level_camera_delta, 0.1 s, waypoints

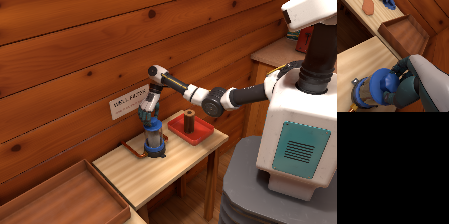R -103 764 998, 0 100 0, -54 0 -84, 38, tips 15 20 124, 21 74 126, 4 73 125, -13 68 122, -28 71 109. Base. Camera 956, -2 58 81, 100 4 0

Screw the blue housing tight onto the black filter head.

R500500500500512500485t504540485i499475493m501486496r500497500l500497500 B500500500
